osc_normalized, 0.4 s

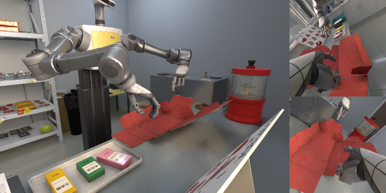R 696 -244 932, 0 -1 -100, 14 99 -1, 33, tips 24 76 117, 29 155 104, 5 96 128, -18 91 126. L 578 196 956, 0 0 -100, -39 92 0, 0, tips 24 -72 115, 28 -131 124, 5 -40 92, -11 -37 87. Base. Camera 1114 -641 1165, -68 69 -25, 71 70 0

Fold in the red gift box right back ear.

[0.105, -0.092, -0.165, -0.034, 0.002, -0.069, 0.81, 0.016, 0.050, -0.108, 0.000, 0.000, 0.000, 0.000, -0.099, -0.033, 0.014, -0.099, -0.021, 0.070, -0.486, -0.217, -0.018, -0.009, -0.020, -0.44, -0.026, 0.153, 0.007, 0.000, -0.055, 0.007, 0.010, -0.211, 0.061, -0.001, -0.213, 0.075, 0.000, 0.000, 0.000]
